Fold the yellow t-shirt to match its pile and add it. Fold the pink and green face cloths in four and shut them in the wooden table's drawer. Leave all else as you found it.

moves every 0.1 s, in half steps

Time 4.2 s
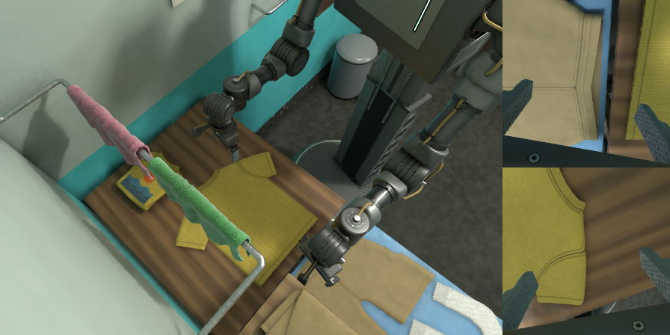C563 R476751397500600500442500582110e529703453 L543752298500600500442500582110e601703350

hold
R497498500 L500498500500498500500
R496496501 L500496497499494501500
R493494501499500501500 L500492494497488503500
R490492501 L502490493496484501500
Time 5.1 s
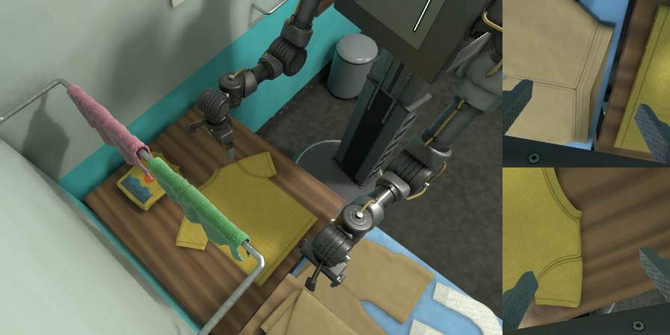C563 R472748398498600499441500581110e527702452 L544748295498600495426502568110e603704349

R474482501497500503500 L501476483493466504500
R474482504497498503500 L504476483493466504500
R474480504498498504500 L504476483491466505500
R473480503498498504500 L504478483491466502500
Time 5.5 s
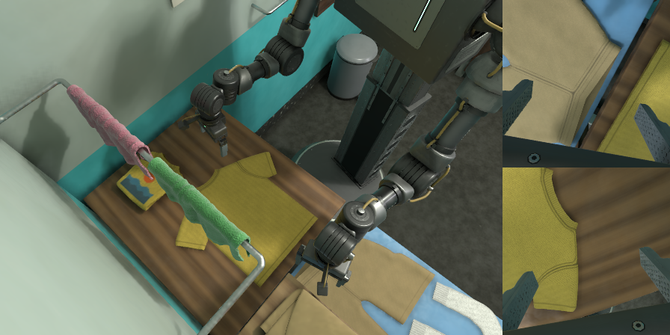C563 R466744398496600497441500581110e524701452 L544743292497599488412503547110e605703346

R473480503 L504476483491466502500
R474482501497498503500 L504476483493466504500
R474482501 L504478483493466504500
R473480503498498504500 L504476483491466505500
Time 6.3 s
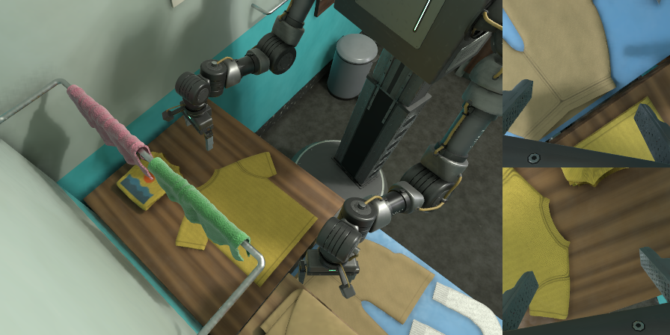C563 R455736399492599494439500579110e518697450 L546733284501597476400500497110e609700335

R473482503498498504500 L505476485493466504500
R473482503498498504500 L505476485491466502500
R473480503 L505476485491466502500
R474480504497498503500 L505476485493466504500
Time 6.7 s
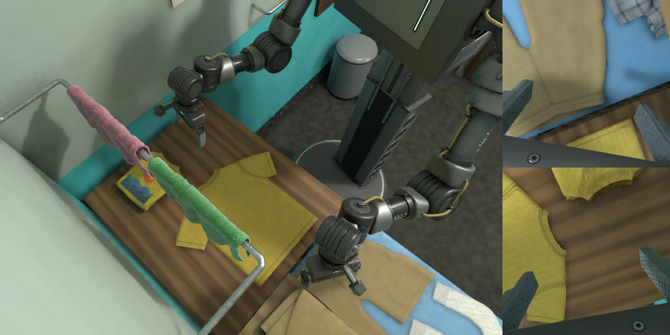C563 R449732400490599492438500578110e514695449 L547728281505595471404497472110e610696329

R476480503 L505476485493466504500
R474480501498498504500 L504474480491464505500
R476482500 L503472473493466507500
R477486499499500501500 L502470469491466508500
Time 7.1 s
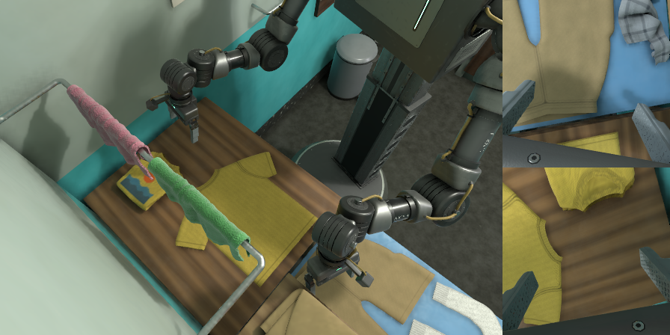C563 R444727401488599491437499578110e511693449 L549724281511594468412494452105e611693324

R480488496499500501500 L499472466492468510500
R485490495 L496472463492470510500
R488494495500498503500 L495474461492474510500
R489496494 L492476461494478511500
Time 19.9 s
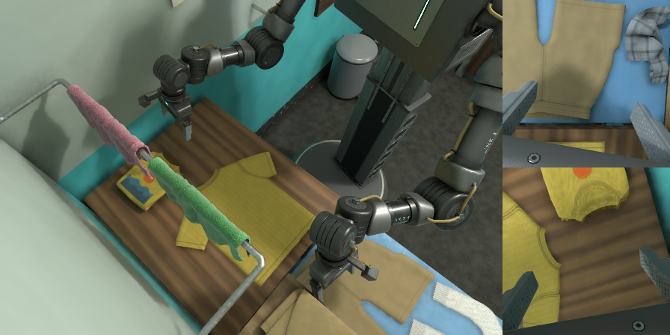C563 R439725401486598489436500577110e508691448 L550721280517593468422492438101e610690320

R507496493498498504500 L493496480489494512500
R514492495495496507500 L496506493489496512500
R517488495494496508500 L499518511488500511500
R523482498492496510500 L507530532487506509500
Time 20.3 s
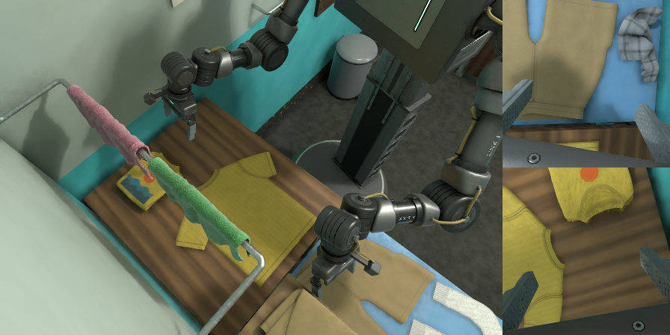C563 R443722400481597485434499575110e512694451 L550724282510591461422483440110e615691320

R527478503491494511500 L514538549485512508500
R531474507489492515500 L522522542483516505500
R534472505489492515500 L524508527482520500500
R534472502488494514500 L525496510482522498500
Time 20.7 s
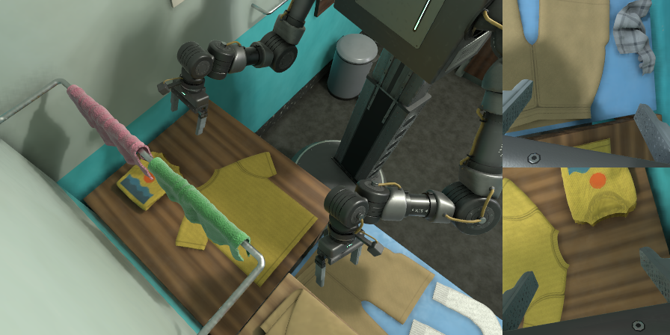C563 R449717401472593476431498572110e520700454 L555728289503586448416474453110e626692319

R531474499489494512500 L528492499483522493500
R530476500489492512500 L534486490482522492500
R530474503489492515500 L542480484482522492500
R531474504489494515500 L549472477482522492500
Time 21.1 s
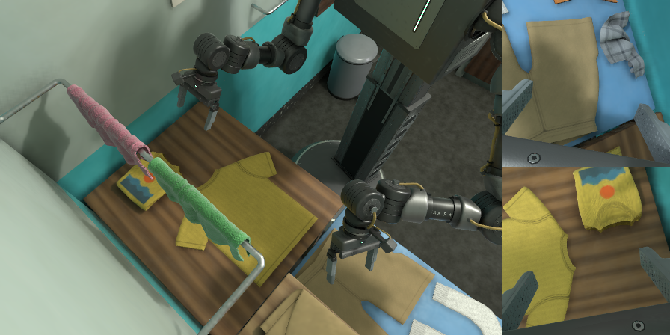C563 R456712401464588467427496569110e528704457 L562725287498578437408474471110e638686312

R534472505488494514500 L555464472482522492500
R534472502488492514500 L558460466483520493500
R531474502491492514500 L559458461483518493500
R531474502491492514500 L557454459485516495500
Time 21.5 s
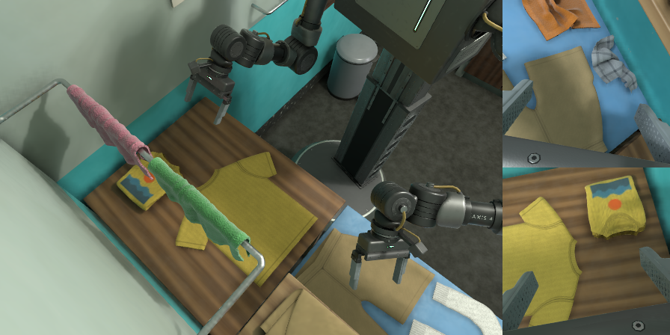C563 R463706401458581459424493565110e537707459 L575717279491569428404476488110e652674304

R531474502488494514500 L555452459488516495500
R531474504488494514500 L553452460488514495500
R531474504489494512500e542508505 L550454463488512495500
R527478503491494511500e534506507 L543458467490510495500
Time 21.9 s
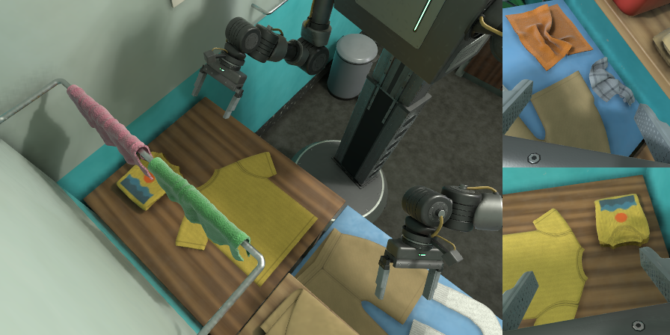C563 R469700402453573450422491562110e547709459 L586707271486563424402478500110e666663301

R521482500492494510500e526506508 L534466472495508497500
R514488501495496507500e518504508 L525474477496504498500
R510490502497498505500e511502509 L518482484496504498500
Re504502507 L509490489496502498500
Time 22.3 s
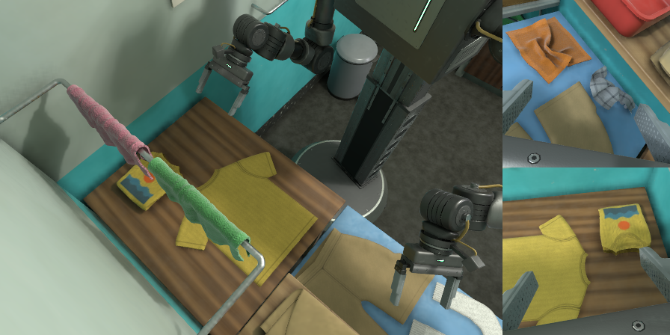C563 R472698402450569447421489560110e551710461 L591702267484561423402480505110e673662304

hold
L500498497
hold
R500500500
hold
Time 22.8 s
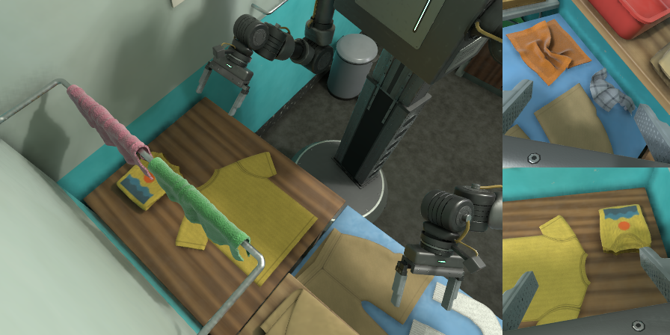C563 R472698402450569447421489560110e551710462 L591702266484561422402480504110e673661304

R503502500500498500460 L498500504500502500460
R504508499501496499460 L495504507500504497460
R507514499504496499460 L494510511503508495460
R510518499506494500460 L491514514505510493460
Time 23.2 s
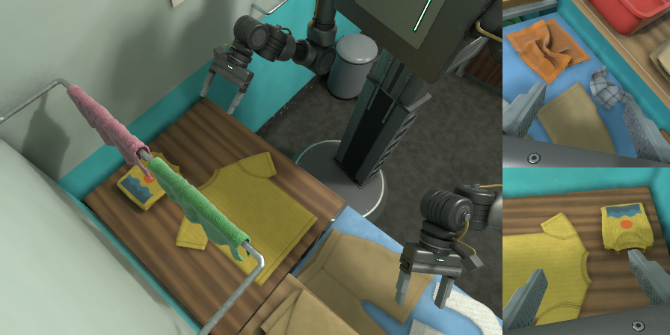C563 R473699402452570447420489558081e553710461 L590703267483562423402482508077e673663305

R511522501508492500460 L488518519505514493460
R514526501508492500464 L486518521503516492468
R517532498511490501500 L483524526503520489500
R520536498513488499500 L479526527504522486500
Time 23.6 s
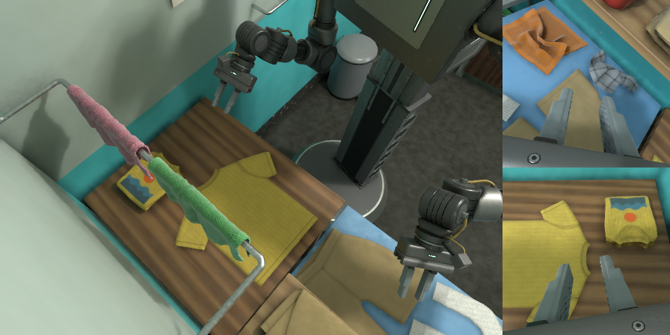C563 R476705402455573449416485552030e554711464 L587707272478565428403488519030e671676313

R520540498513486499500 L479530530505524485500e464602586
R523544498516484499500 L478534533507528483500e447616612
R526546499516484499500 L478538538508528482500e435608623
R524546500517484501500 L477538540507530481500e432584613
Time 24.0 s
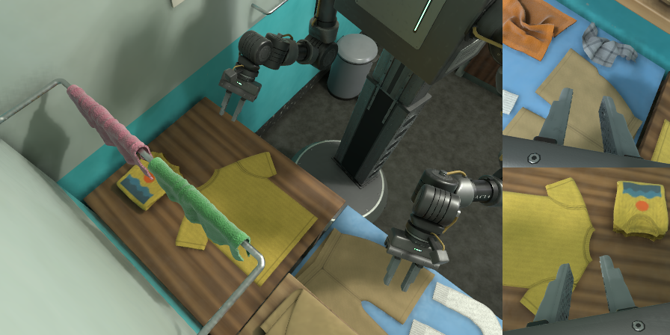C563 R481714401461579452411480541030e556712467 L582714280473572436407497537030e661698335

R526546499518482500500 L477538540507532481500e432564598
R524546500518482500500 L477538540507532481500e441546580
R524544497517482498500 L475538538508532482500e452530560
R524544497517482498500 L475540538508530482500e461518543
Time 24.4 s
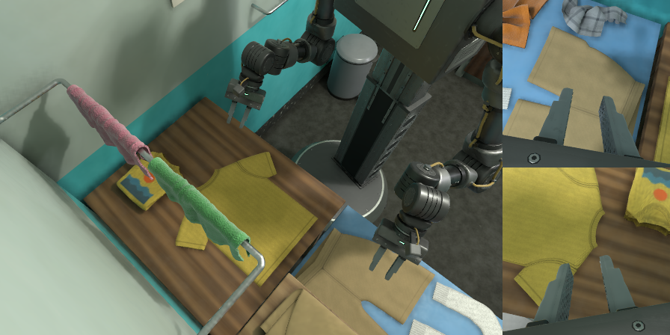C563 R486724401467585458406476526030e554713472 L577722288469579447419507558030e648709354

R526544499518482500500 L477540540508530482500e470512532
R524542500517484501500 L478536541507532481500e477508526
R521542503517484501500 L478536544508532482500e482508519
R521540503517482498500 L477536543508532482500e482506513
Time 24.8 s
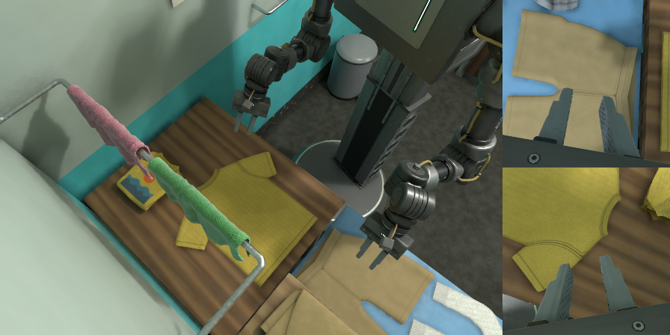C563 R491733401471589466404473511030e550713477 L572730297470586459436513575030e643711360

R521538500517482498500 L479538540508530482500e484504509
R523536498514482498500 L479536540508530482500
R521538500514480498500 L479536543508532482500
R523538501513478496500 L478534541507534483500
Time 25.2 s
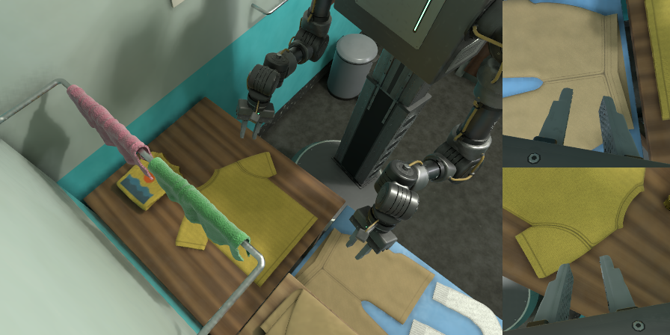C563 R496741401477593473403474494030e550713477 L568738306474592471456516589030e640712361

R520536501510478496500 L478536541505534488500
R520534501509478495500 L478534541503534489500
R520534501510478496500 L478534541503534489500
R520534501510478496500 L479534540505536488500
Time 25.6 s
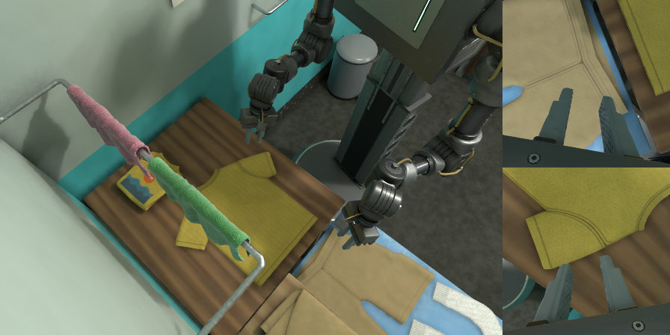C563 R500749401484596477405478477030e553713475 L563746315476595480482516597030e635713367

R520532501510478496500 L479534540505536488500
R520532501510478496500 L479534540502534487500
R518532502510478496500 L479536540502534487500
R517530501510478496500 L481534539503534489500
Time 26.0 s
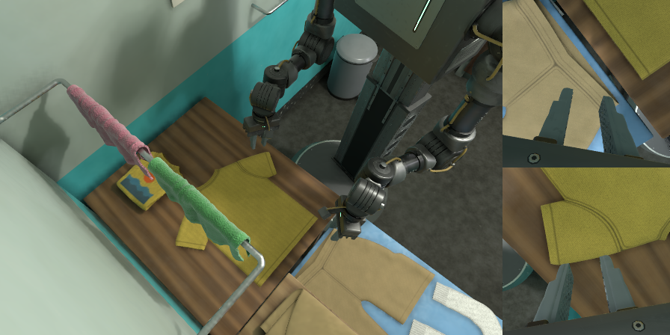C563 R504756401490598482410483460030e554713473 L559753323482597487509514599030e631713370

R518530502511478498500 L479534540503536489500
R517530504511478498500 L481534539503534489500
R517530504510478496500 L481532539503534489500
R515528502509478495500 L481530539503534489500
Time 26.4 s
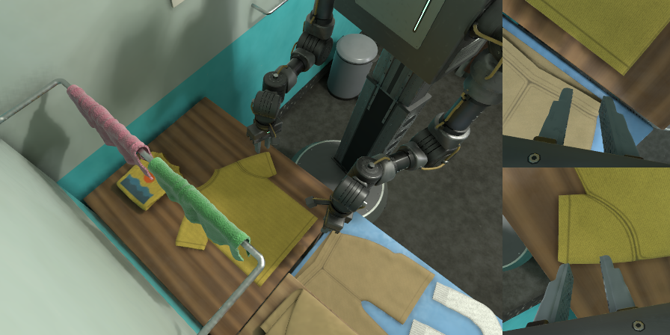C563 R508763402494599489417489445030e552712472 L555760332488599494535510593030e628713373

R515524502510480496500 L483530534503532489500
R513522502509482498500 L486528532503528489500
R510518502509484498500 L486524529503526492500
R508516503506486497500 L487520525502522493500
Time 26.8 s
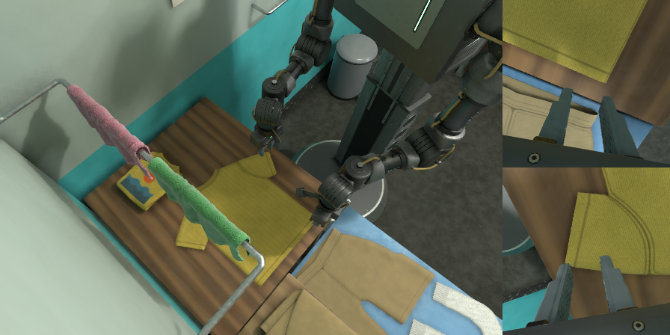C563 R510768402498600495426495433030e551712471 L552767338495600498555505583030e624713373

R510514502506488497500 L490518522502520493500
R508512503506490497500 L492516518503516495500
R507510502504492499500 L492512515502514496500
R504506502503494500500 L494508511500510497500
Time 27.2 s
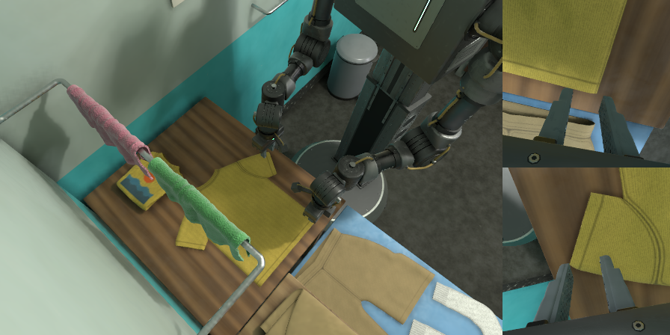C563 R512770402500600499431499428030e550712470 L550770343499600500565501576030e621713373

R501504501501496499500 L497506508500506497500
hold
hold
hold
hold
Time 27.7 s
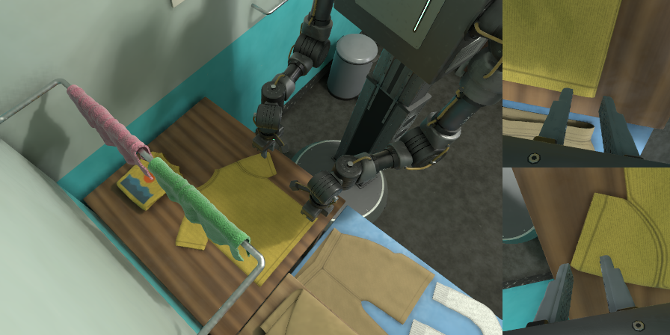C563 R512771403500600499432500426030e550712469 L549771344500600500567500574030e620712372

hold
R503498503
R503496506
hold
R500500503
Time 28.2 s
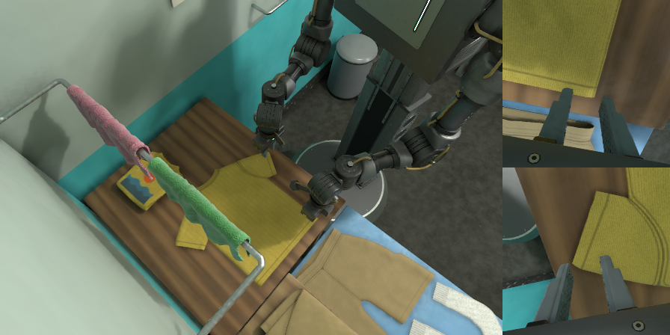C563 R513770403500600499432500426030e551712470 L549771344500600500567500574030e620712373

hold
hold
R499506501 L499508499
R496514501 L499514499
R494522500 L499520499500502500500
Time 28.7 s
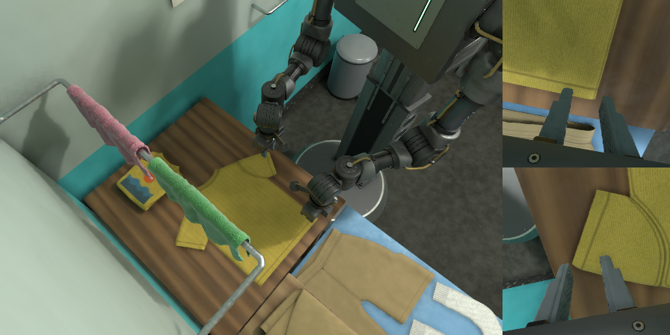C563 R512772404500600499432500426030e550712470 L549772343500600500567500574030e620712373

R492526500501498501500 L497524497
R490526501 L499526496
R492526500500500500500 L499526496
R494522500 L497522497
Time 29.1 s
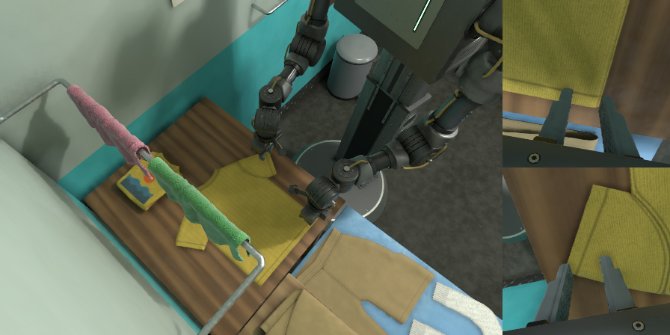C563 R511777403500600500433500426030e546712470 L549778343500600500568500573030e618712374

R496518501 L499518499
R496510501
L500502500
hold
